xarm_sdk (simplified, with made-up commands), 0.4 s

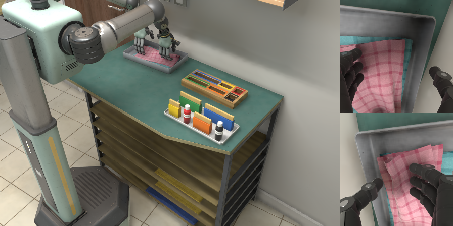R 733 -56 51, 34 3 -94, -93 -11 -34, 43, tips 0 -31 145, 23 29 146, 0 30 146, -23 30 147. L 712 118 56, 34 4 -94, 93 12 34, 110, tips 0 65 145, 23 -62 147, 0 -63 146, -23 -63 147. Base. Camera -532 -1175 1016, 57 51 -64, 66 -75 -1
right.set_servo_cartesian([733.0, -56.2, 51.1, -160.0, -0.6, -83.4])
right.set_gripper_position(292)
right.move_thumb(0.0, -31.1, 145.0)
right.move_index(23.0, 29.1, 146.3)
right.move_middle(0.0, 29.9, 146.5)
right.move_ring(-23.0, 29.6, 146.9)
left.set_servo_cartesian([712.1, 118.0, 56.1, 160.2, 0.4, 97.2])
left.set_gripper_position(740)
left.move_thumb(0.0, 64.8, 144.9)
left.move_index(23.0, -62.4, 146.8)
left.move_middle(0.0, -62.6, 146.3)
left.move_ring(-23.0, -63.2, 146.6)
base.move(0.0, 0.0, 0.0)

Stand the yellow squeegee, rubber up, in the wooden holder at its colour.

right.set_servo_cartesian([750.6, -53.9, 60.6, -155.6, -0.7, -83.4])
right.set_gripper_position(298)
right.move_thumb(0.0, -31.6, 145.1)
right.move_index(23.0, 29.2, 146.3)
right.move_middle(0.0, 29.6, 146.4)
right.move_ring(-23.0, 29.7, 146.9)
left.set_servo_cartesian([728.8, 119.8, 65.1, 155.9, 0.3, 97.1])
left.set_gripper_position(743)
left.move_thumb(0.0, 64.7, 144.9)
left.move_index(23.0, -62.8, 146.7)
left.move_middle(0.0, -62.7, 146.3)
left.move_ring(-23.0, -62.3, 146.2)
